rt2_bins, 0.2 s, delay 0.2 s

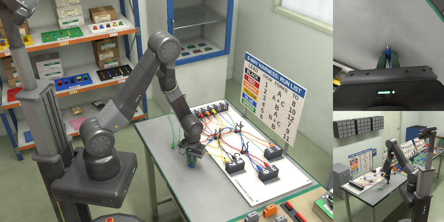R 412 183 14, 0 0 -100, -96 27 1, 13. Base. Camera 559 -887 1054, -19 80 -56, 98 21 -4

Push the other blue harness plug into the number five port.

0 125 134 133 128 129 122 255 128 128 128
